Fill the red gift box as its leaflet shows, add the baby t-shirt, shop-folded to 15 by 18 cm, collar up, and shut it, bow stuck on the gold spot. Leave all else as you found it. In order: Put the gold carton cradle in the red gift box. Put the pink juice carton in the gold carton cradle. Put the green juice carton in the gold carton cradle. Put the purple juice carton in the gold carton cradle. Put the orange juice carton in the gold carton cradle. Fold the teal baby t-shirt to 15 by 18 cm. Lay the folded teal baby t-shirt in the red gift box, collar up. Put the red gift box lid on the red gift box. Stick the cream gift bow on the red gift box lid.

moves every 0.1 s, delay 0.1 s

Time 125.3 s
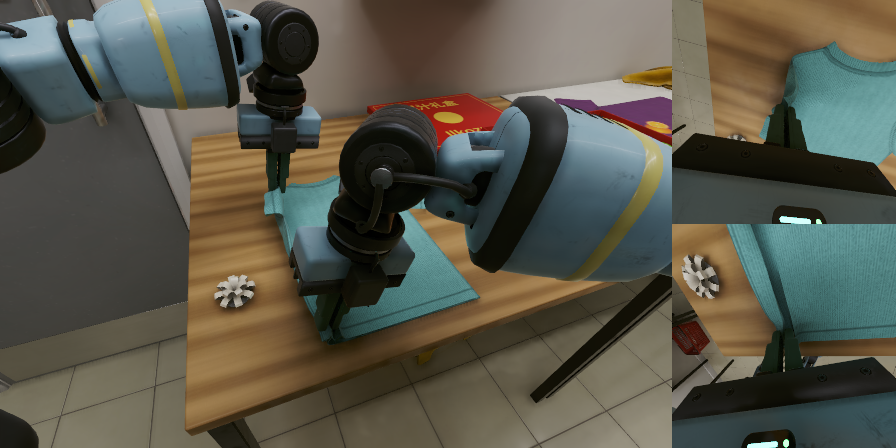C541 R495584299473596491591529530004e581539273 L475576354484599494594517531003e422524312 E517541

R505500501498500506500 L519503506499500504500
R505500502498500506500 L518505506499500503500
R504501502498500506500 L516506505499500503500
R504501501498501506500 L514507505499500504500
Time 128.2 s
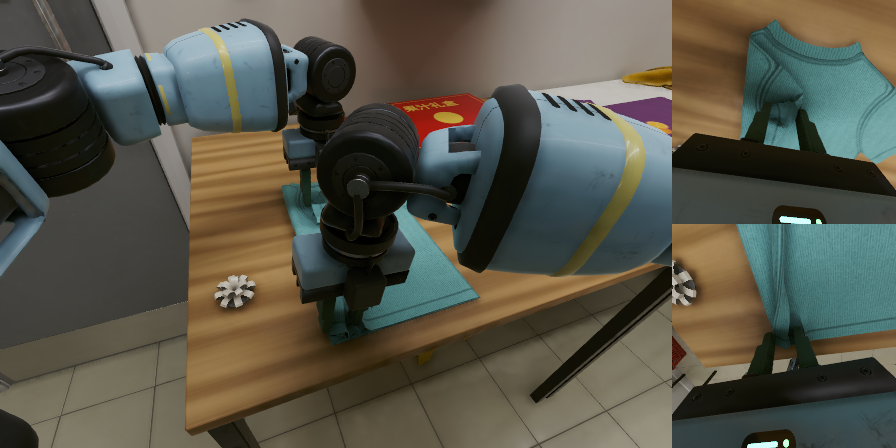C541 R499585300493600498595508531027e575532274 L492586360495600499595505531035e432530314 E517541

hold
R500500501500500500500
R500500500
hold
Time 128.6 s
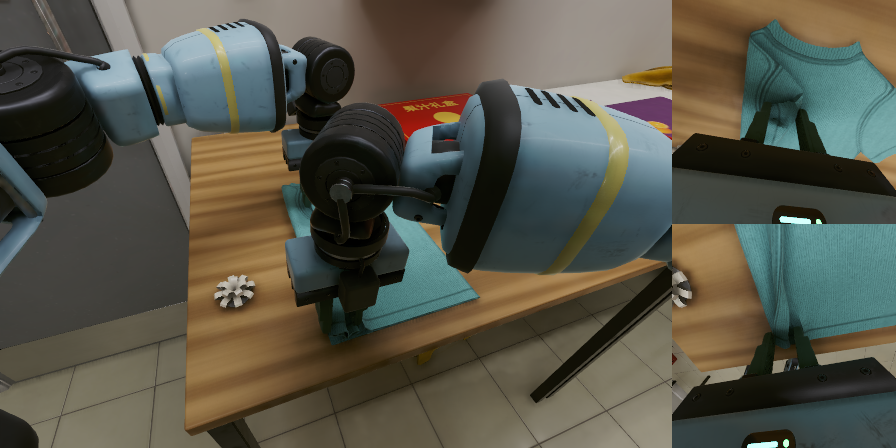C541 R499585301495600499595505531027e574532274 L492586360495600499595505531035e432530314 E517541

L500500500500500499516
R499501499501500497500 L499499500501500497500
R498501499502500494500 L498498499502500495516
R498500499503500492500 L499498494502500493500
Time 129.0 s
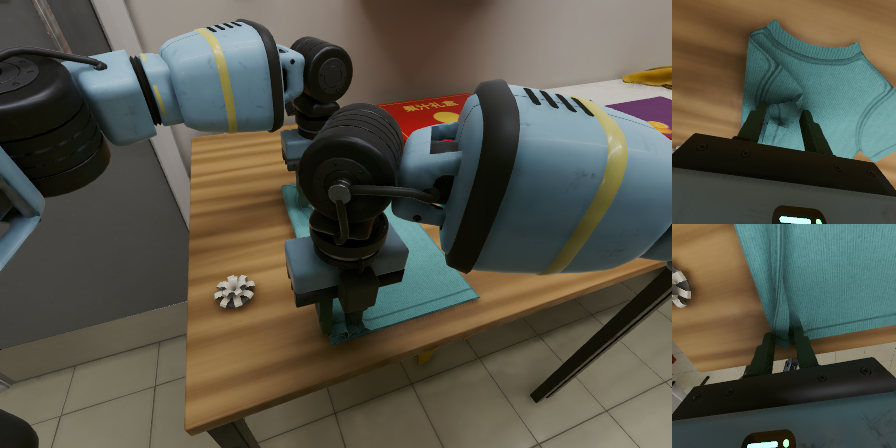C541 R499586300498600500595502531027e572531275 L491586360498600500595502531055e429530314 E517541

R500499499503500491500 L502499489503500491500
R501499499503500490500 L504500485503500490500
R502499499503500490500 L505501484503500491500
R503499500503500492500 L507501491
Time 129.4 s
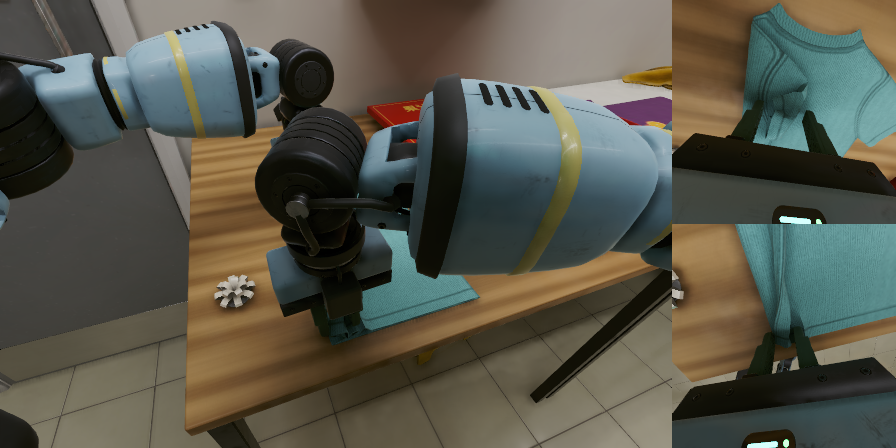C541 R499585300512599504594488531027e566527275 L492586355511599504594488531055e418531313 E517541

R505499502502500495500 L510501499500500498500
R508499503501500497500 L512501503
R508499503 L512501504
R508499502 L513499505e516498502
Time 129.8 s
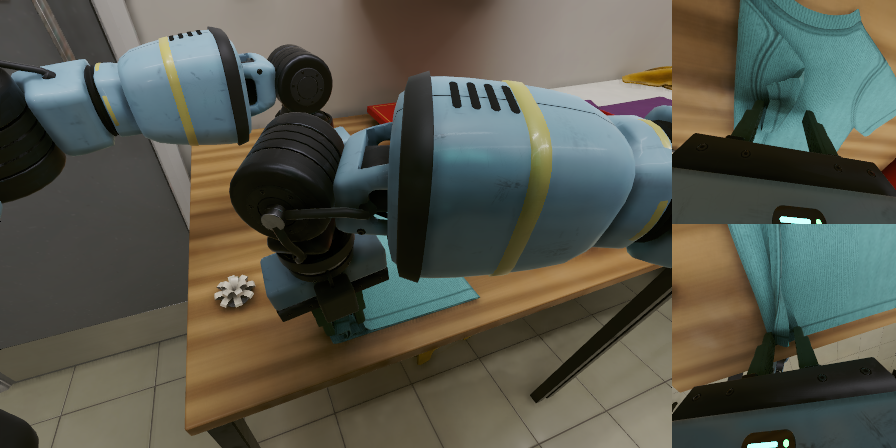C541 R502585300519598507593480530027e565526275 L496586354514599505594485531055e422532313 E517541

R508499502 L513499504e517496502
R508499502 L513498504
R507500503 L513499505
R507501503 L513499505
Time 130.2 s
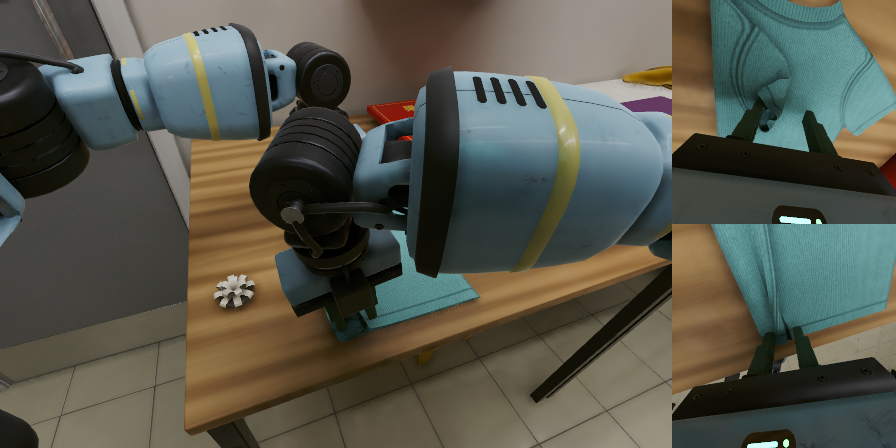C541 R505584301519598507593480530027e568525274 L501586356514599504594485531055e427530314 E517541

R507501502 L513501504
R508501502 L514501504
R508501503 L514502505
R508501503 L514501505
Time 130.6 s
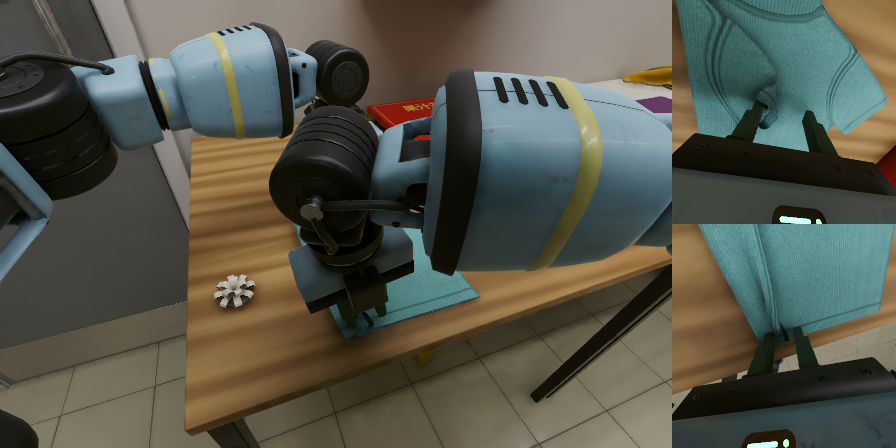C541 R508585302519598507593480530027e571526274 L508586358514599504594485531055e436532314 E517541

R508501503 L514501505
R509501503 L514500505
R509501502 L514500505
R510499503 L514499504
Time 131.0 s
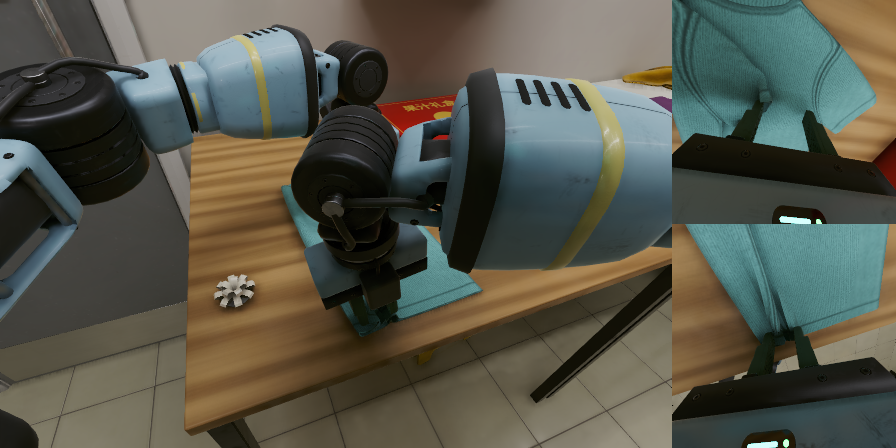C541 R512585304518598507593480530027e574526273 L514586360514599504594485531055e443533314 E517541

R511497503 L513496504
R511492504 L511489503
R510486503 L508482503
R509478503 L505476502
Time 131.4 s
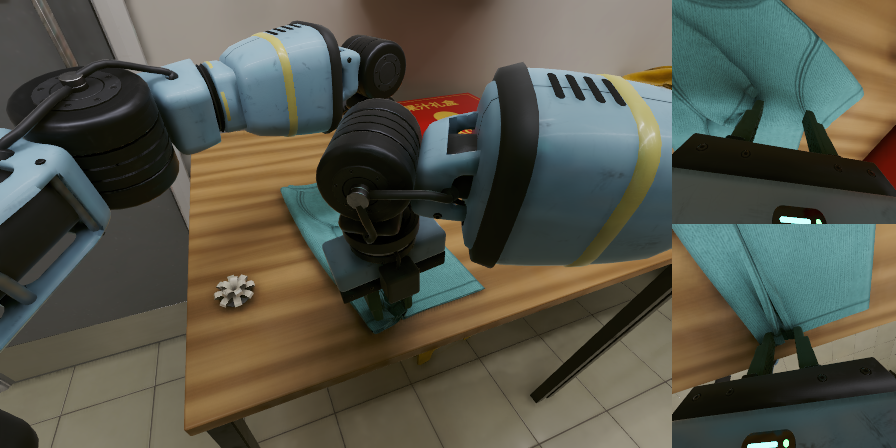C541 R516584305518598507593480530027e577526272 L519584361514599504594485531055e449532313 E517541

R507474502 L503474501
R505477502 L501476500
R503482501 L500482500e506488497
R501490501 L500490500
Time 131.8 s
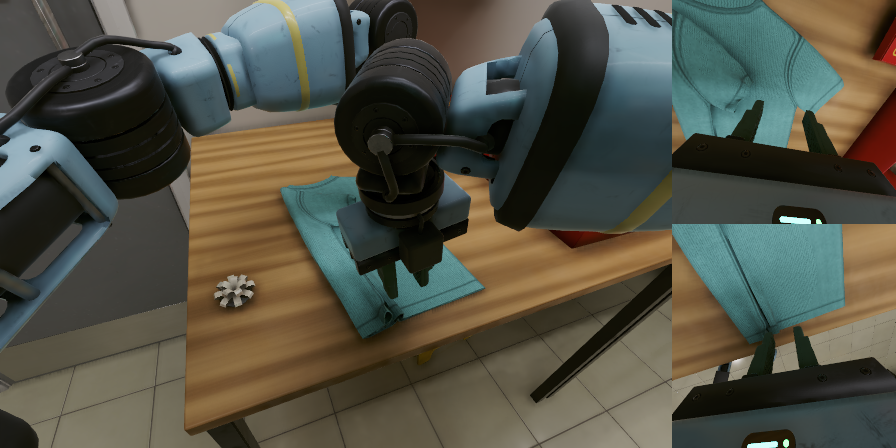C541 R519573306518598507593480530027e579520270 L521573362514599504594485531055e453527311 E517541

hold
hold
hold
B503498499
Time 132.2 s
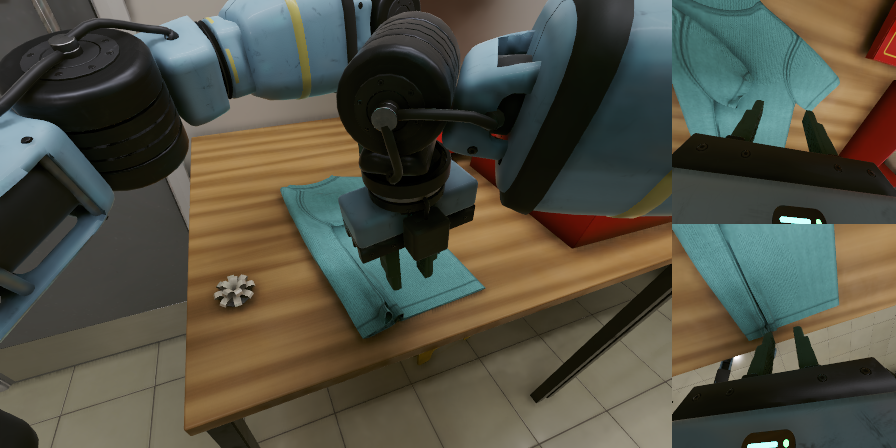C541 R519571306519598507593480530027e579520270 L521571362514599505594485531055e453526311 E517541

B512491496
B523482492
B532476490
B535474489
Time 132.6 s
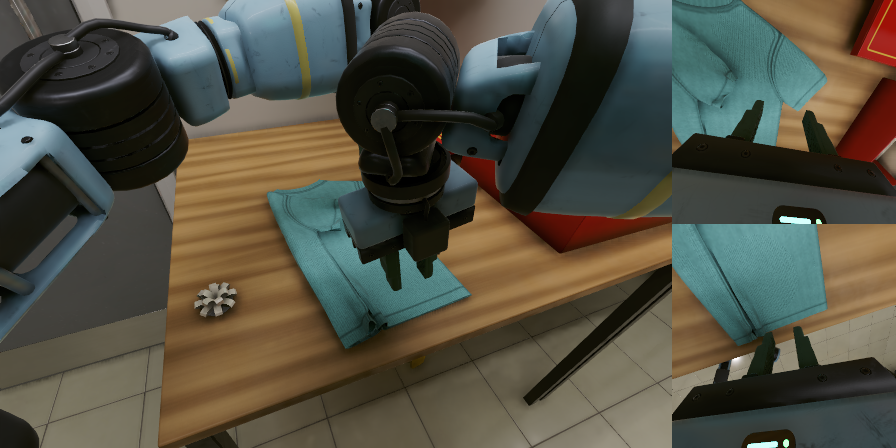C541 R519571306519598507593480530027e579520270 L521571362514599505594485531055e453526311 E517541

B531477490
B521484493
B509493497
hold
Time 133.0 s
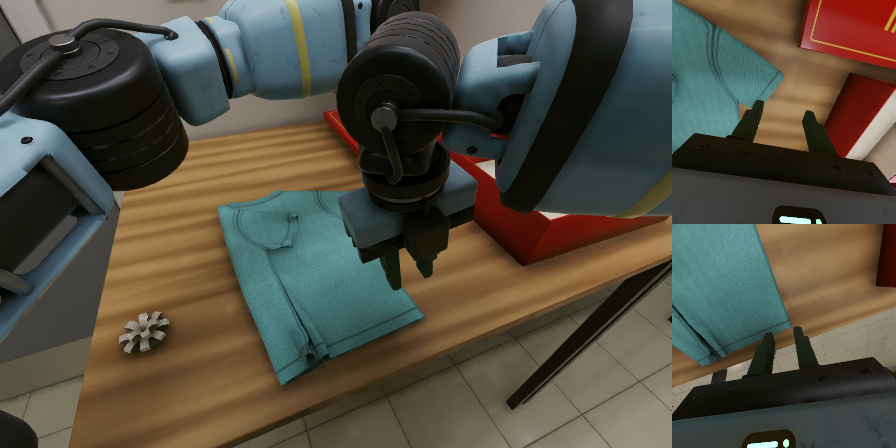C541 R519571306518598507593481530027e578520269 L520571362514599504594485531055e452526310 E517541

L497498499
hold
hold
hold
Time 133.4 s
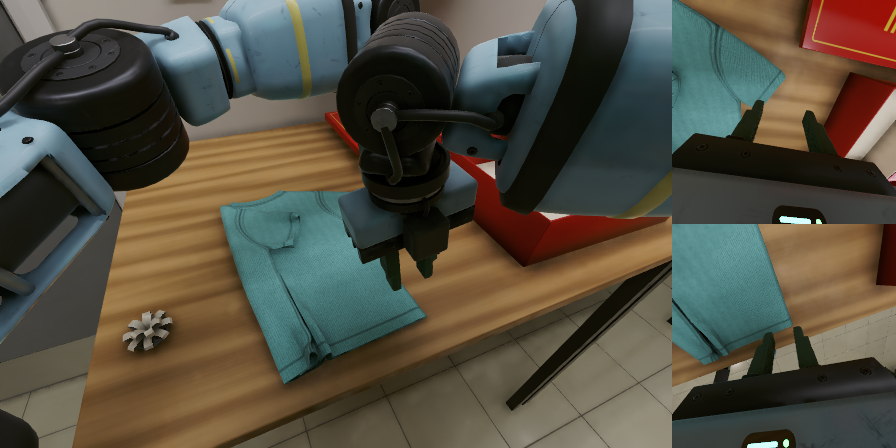C541 R519571306519598507593480530027e579520270 L520571362514599505594485531055e453526311 E517541

hold
hold
R501509500498497505500 L493507502499498503493
R501518500496494510500 L486513504498496505486
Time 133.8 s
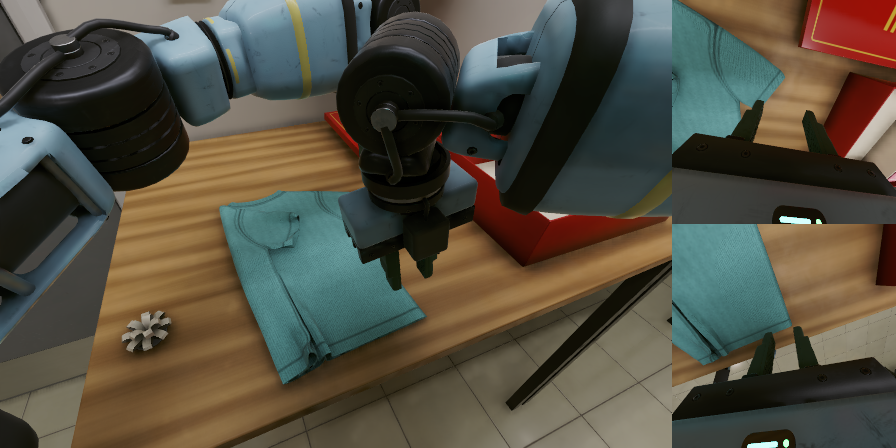C541 R519571306518598507593481531027e579520270 L520571362514599505594485531055e453526311 E517541

R502522500495493512500 L484517505498495506500
R501520500495493512500 L483516505498495506494
R501513499 L483516505497496506500
R500504500499499503500 L485514505497496506500
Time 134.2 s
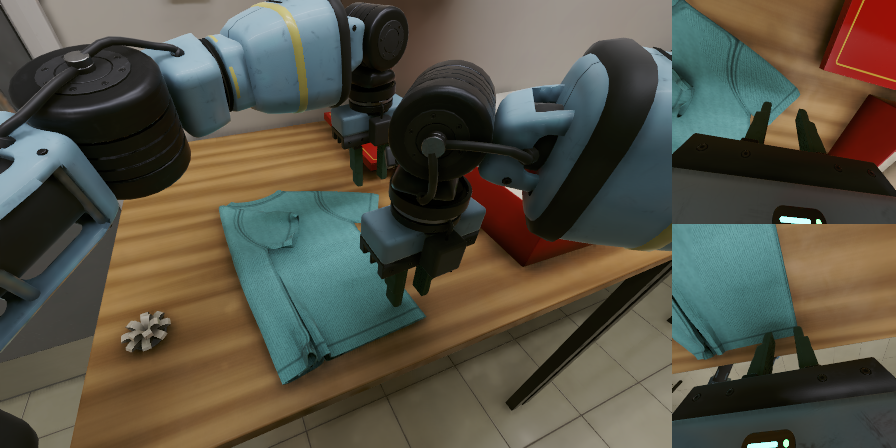C541 R520580306501600500591499541027e587530269 L512579365504600501592496539035e453529311 E517541

L490509502
R500500500500500500500
hold
hold
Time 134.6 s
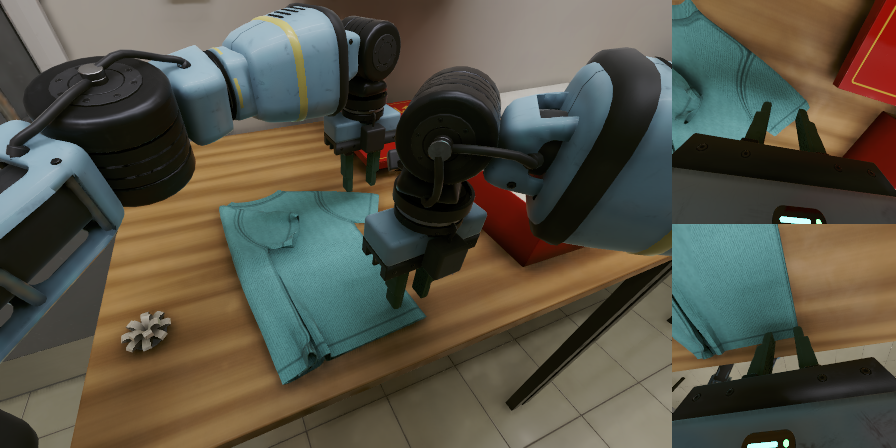C541 R520580306500600500591500541027e588530269 L510581365501600500591500541035e454531312 E517541

hold
R500505500 L501505499
R500510499 L501511498
R500512499 L501514497
R500511500 L502513497
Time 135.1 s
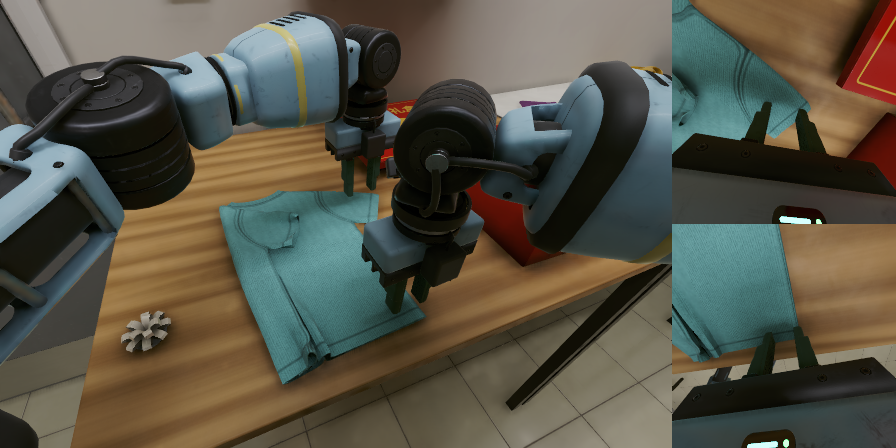C541 R520584306500600500591500541027e588532269 L510585364501600500591499541035e452532312 E517541

R500511500 L501512498
R500511500 L501510499
R500508500 L500507500
R500504500500500500497 L500504500500500501500
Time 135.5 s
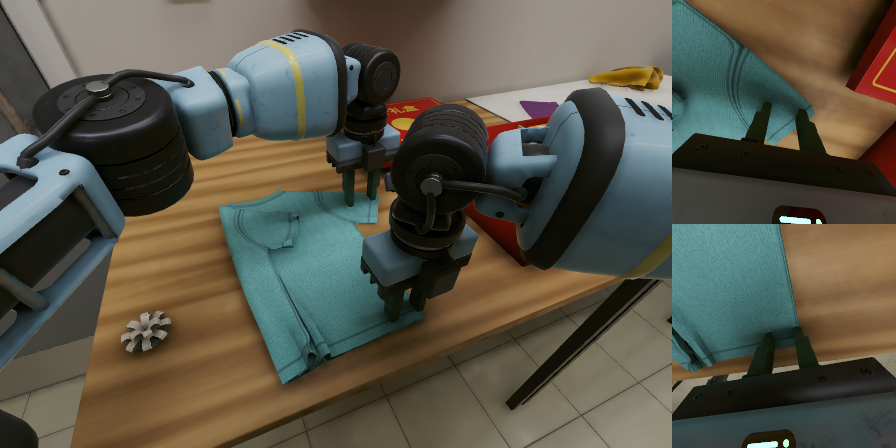C541 R520588306500600500591500541027e588534270 L510589364501600500591499541035e452534313 E517541

R500503500499500500496 L500502500
hold
R501503500500500499503
hold
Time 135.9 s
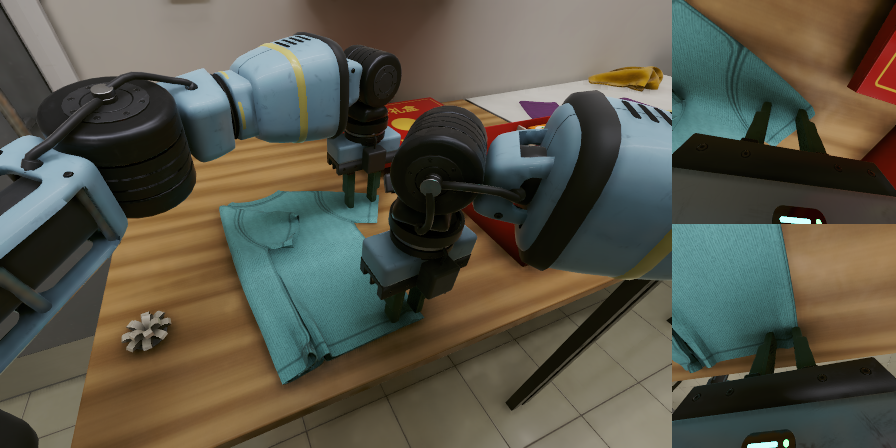C541 R520588306500600500591500541025e588534270 L510589364500600500591500541035e452535313 E517541

hold
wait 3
L498502500500500500495
R500502500 L497502499500500500490
L497502499
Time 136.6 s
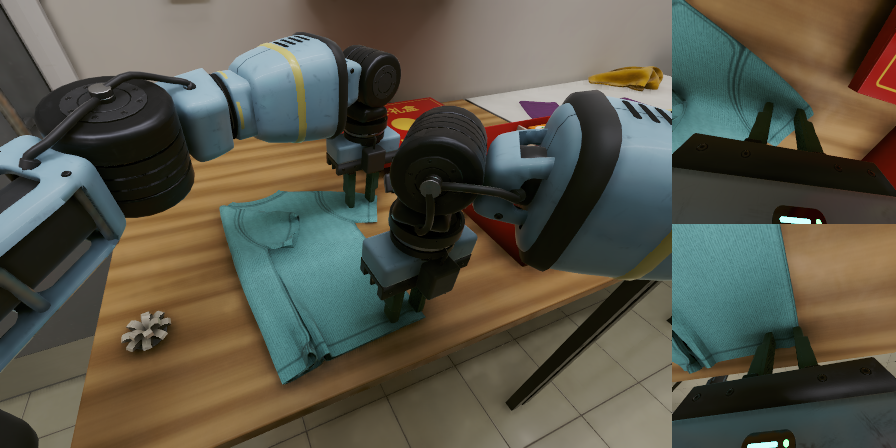C541 R520588306500600500591500541026e588534270 L510589364500600500591500541025e451535313 E517541

R500502500500500500496 L497502499500500500497
R499502499 L497502499
R497502499500500500494 L497502499500500500496e497496501
R497502498 L497502499
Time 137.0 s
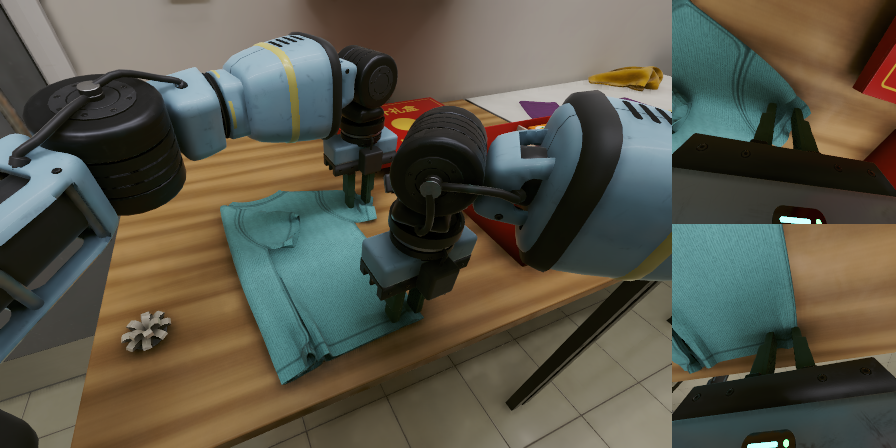C541 R519588306500600500591500541018e588534270 L509589363500600500591500541018e449534313 E517541

R497502498499499500496 L497502499500500500496
R497502498 L496502499
R496502498500500500493 L496502499499500500493
R496502498500500500493 L495502499499500500493
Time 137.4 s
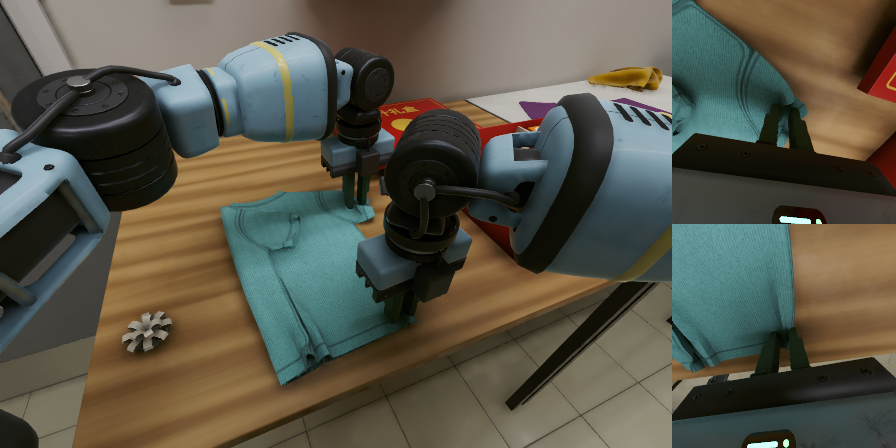C541 R518588305500600500591500541008e587535270 L508590363500600501591500541008e448533314 E517541

R497502499500500500495 L496502499500500500495
L497502499
hold
R499502500
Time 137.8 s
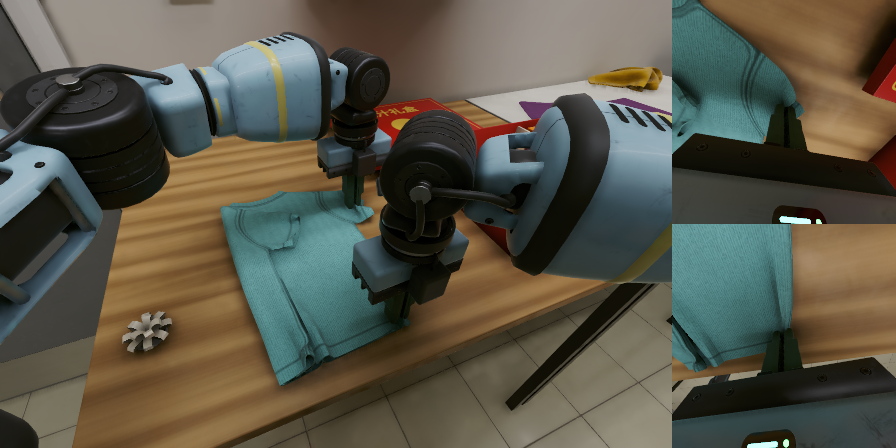C541 R517588305500600500591500541003e587534271 L507590362500600500591499541003e446533314 E517541

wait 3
R499500499500500499500 L499498500
R499498499500500498500 L499493500500500499500
R499497500501500497500 L498490500501500498500
R499496500501500497500 L497489499501500498500
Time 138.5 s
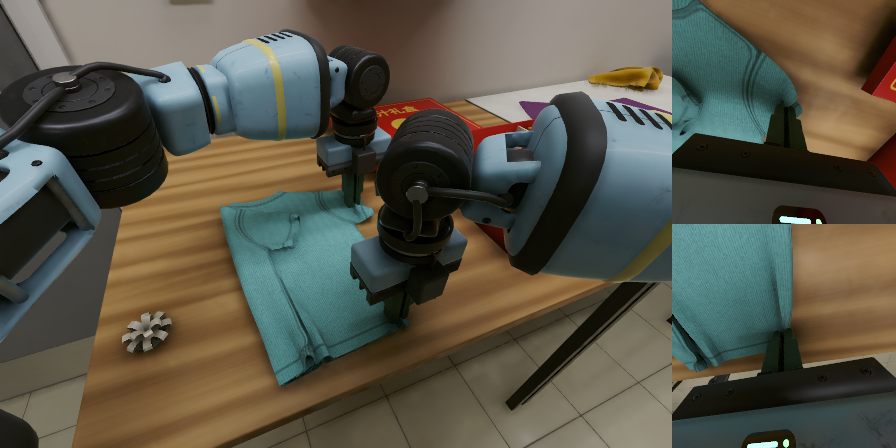C541 R517588304501600500591499541003e585533271 L506588362501600501591499541003e444532314 E517541

R499496500501500497500 L496489498501500498500
R499496500502500497500 L495488498501500498500
R498497499502500497500 L494488497501499498500
R497497498501500497500 L492488496501499497500
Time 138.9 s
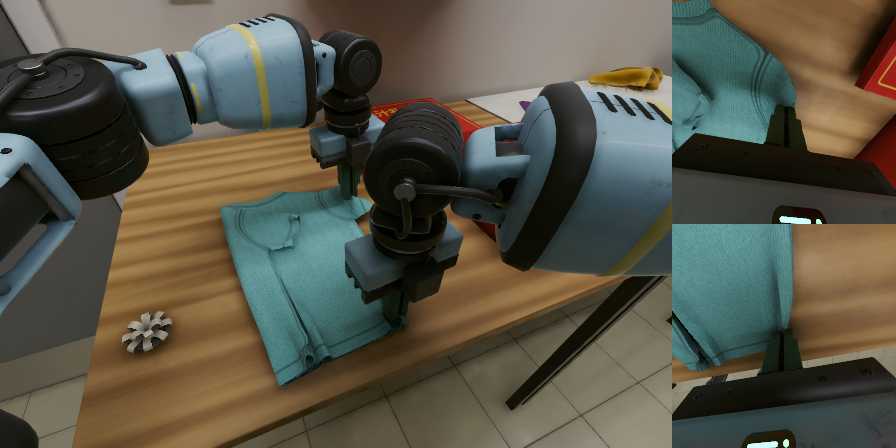C541 R517586304506600503591494541003e583531271 L504583361504600502591495541003e439529314 E517541

R497496498501500496500 L489489495501500497500
R497496499502500496500 L487489495501500497500
R496497499502500496500 L486490494501500497500
R496497498502500496500 L485491493501500497500e476493497
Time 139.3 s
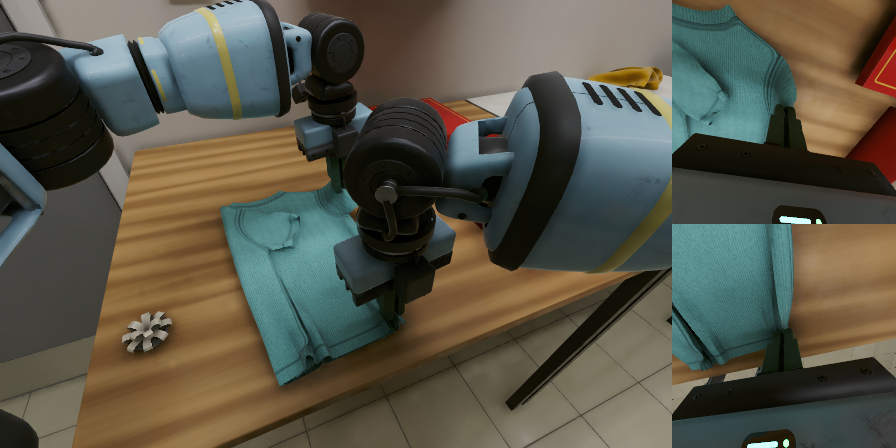C541 R515584304511599505591488541003e580529272 L499578359508600504591491541003e429527313 E517541

R495497498502500496500e490491501 L483493492501500497500
R494497497502500496500e491493501 L481495491501500497500
R494498498502500496500e489495502 L481496491501500497500
R495499498502500496500e489496502 L481499491501500497500
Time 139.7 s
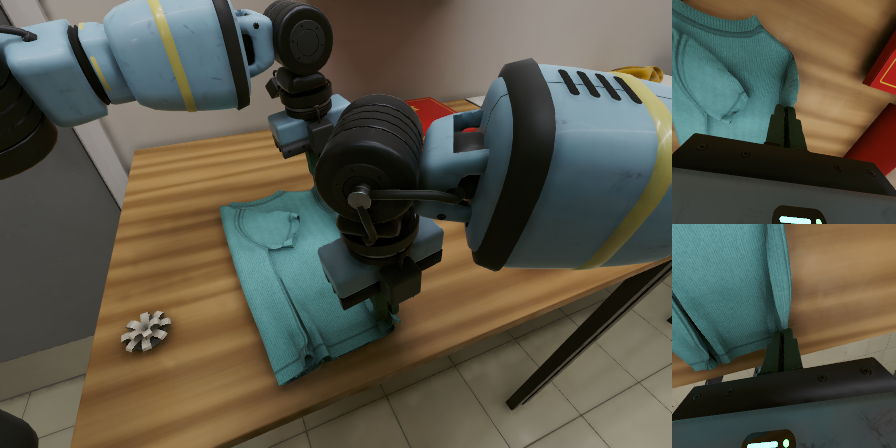C541 R513583303517598508590481540003e576526273 L492575355513599506590486541003e417525311 E517541

R495499498502500496500e490494501 L481500492501500497500
R495500497502500496500 L481502492501500497500
R495500497501500496500 L482504492501500497500
R495500498501500496500 L483506492501500497500
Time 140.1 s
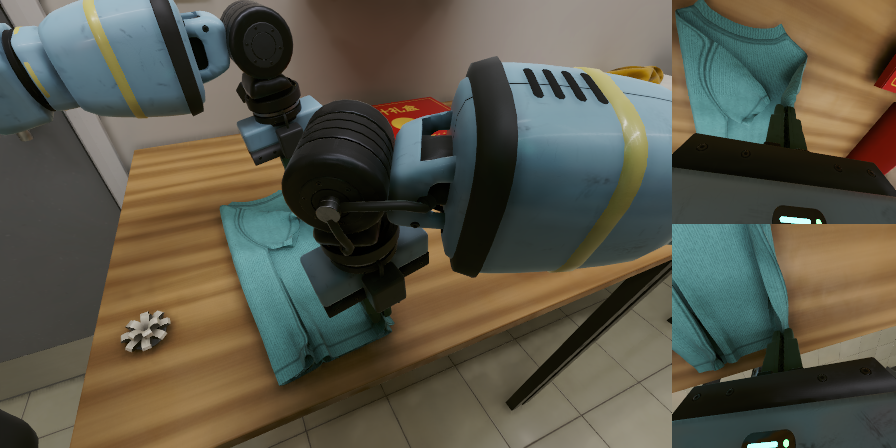C541 R511582302522597510589476540003e572524273 L485575352517598508589481541003e408526309 E517541

R496501499502500496500 L486508494501500497500
R496501499502500496500 L487508494501500498500
R497501499502500496500 L489509495501500498500
R497502498502500497500 L491510496501500497500
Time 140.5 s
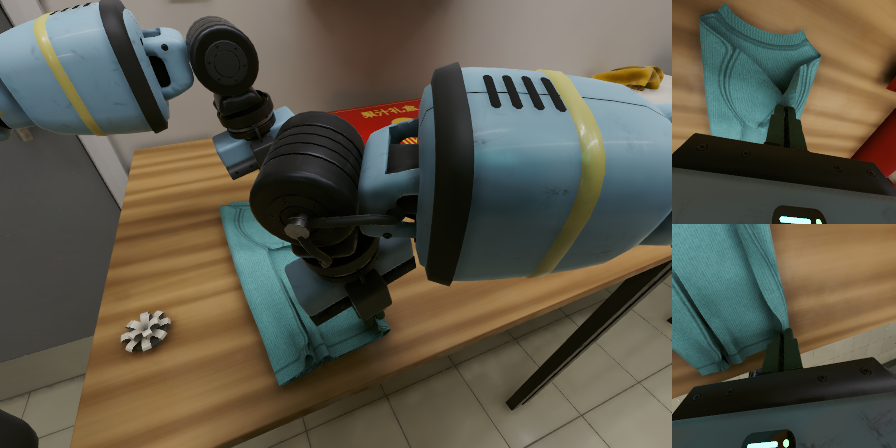C541 R509583301528595513587469539003e567523274 L477578349521597510589477540003e397529305 E517541

R498502499501500497500 L492510497501500497500
R499502499501500497500 L494509497501500498500
R499502499501500497500 L496509498501500498500
R499501500501500497500 L498509499
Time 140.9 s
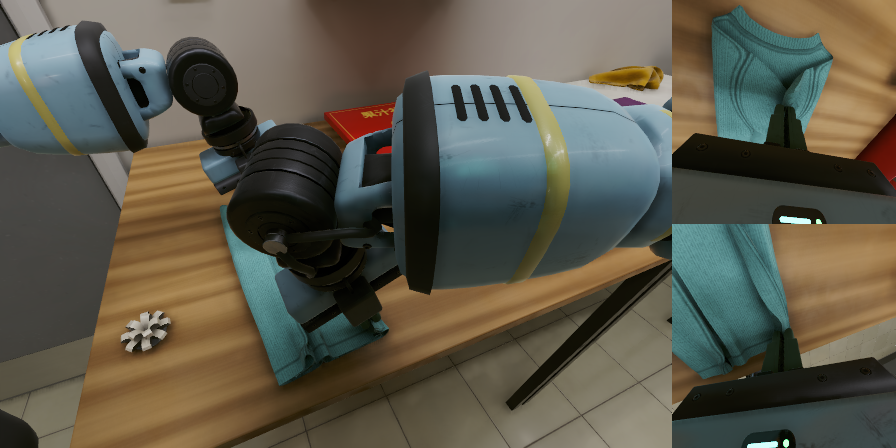C541 R508584300533593515585464538003e564522274 L474582347525596511588473540003e393532304 E517541

R499501500501500498500 L498508500501500498500
R500501500501500498500 L499507500
hold
hold
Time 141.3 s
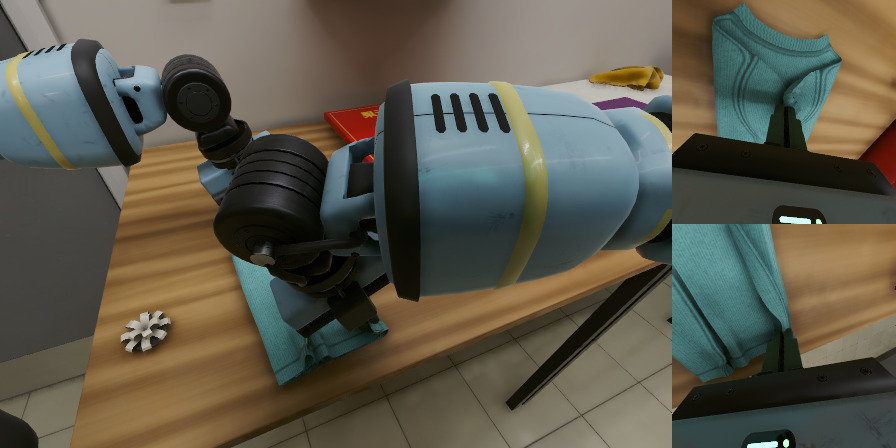C541 R508584300536592516584461538003e562522274 L474585347527596512587470539003e391534303 E517541

L500500500
hold
hold
R500500500498500504515 L500499500499500502519
R500499500496500509522 L501498500498500505530
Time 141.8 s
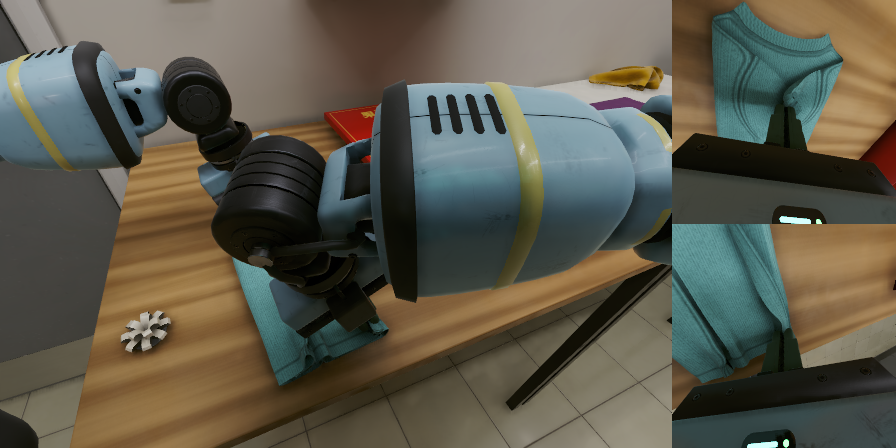C541 R508584300534593515585463538009e564523274 L474585347526596512587472540011e392533303 E517541

R502499501495500512500 L502498501496500509500
R502500501494500513507 L502499501495500511521e522488509
R502501500494500514500 L503500500494500512500
R502501500494500515500 L503500500495500512508
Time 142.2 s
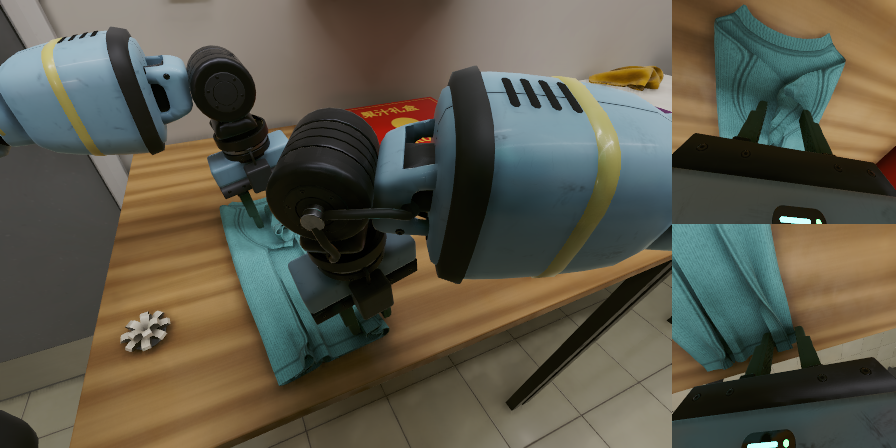C541 R508584300515599507590483541031e573527273 L474585347511599505590488541046e401529307 E517541

R502502500493500515500 L504500499495500511500
R503502501493500514500 L503500499496500510500
R502502500496500509500 L502500499
R500501500498500504500 L501500499499500502500
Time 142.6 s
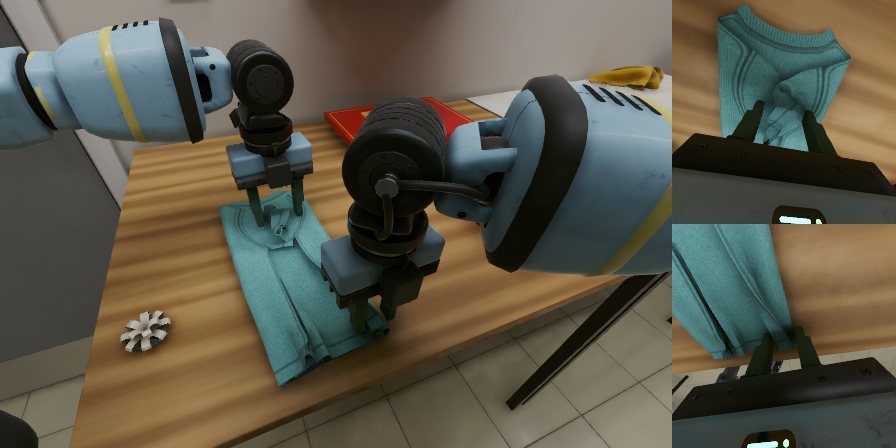C541 R509584301496600498591504541031e582533272 L476585347497600499591503541054e409527310 E517541

hold
R500500500500500501500
L500500500
R500500500500500500500
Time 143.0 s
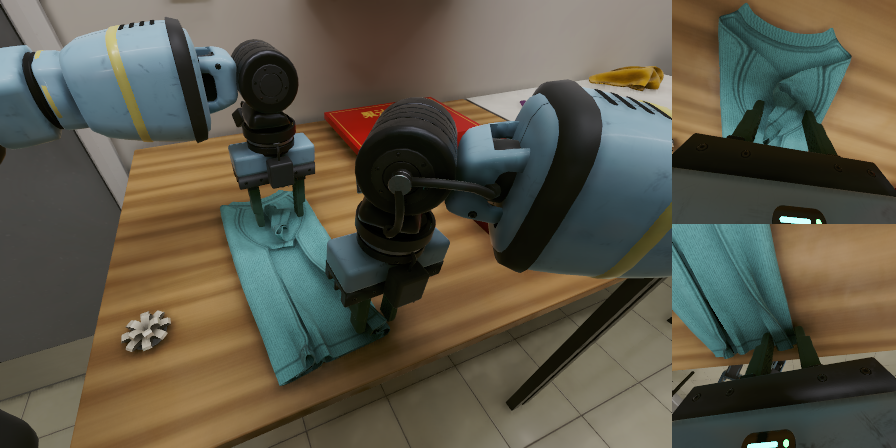C541 R509584301494600498591506541031e583534272 L476585347497600499591503541054e410528310 E517541

hold
hold
R500500499499500502500 L500500499498500504500
R499499497498500504500 L500501498496500508500
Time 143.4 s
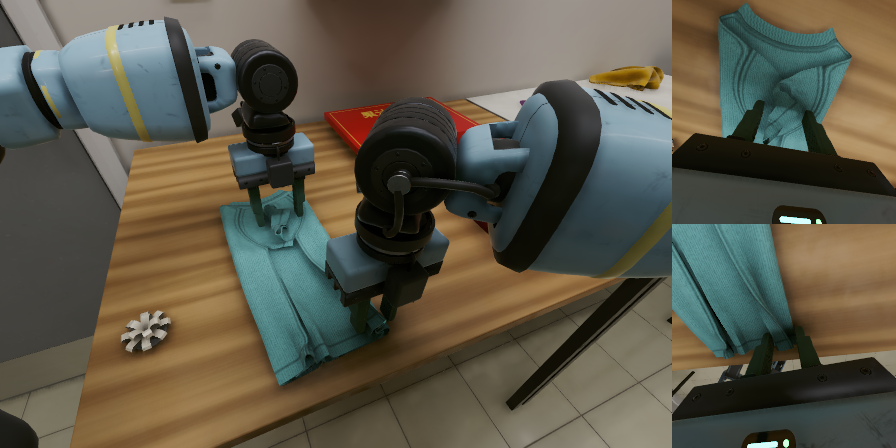C541 R509584300493600497591507541031e584534272 L476585347495600498591506541054e411527310 E517541

R498497497498500505500 L497500497496500508500
R497495498498500505500 L492499496498500505500
R495494498498500504500 L490498496
R494494498 L490498496500500501500
